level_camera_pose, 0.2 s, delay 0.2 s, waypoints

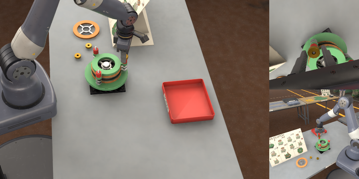R 24 1333 1285, 0 100 0, -18 0 -98, 38. Base. Camera 2277, 4 77 64, 100 -5 0
R506833571500600500482500402038 B500500500

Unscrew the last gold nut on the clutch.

R506833571501600500413501451038 B501499500
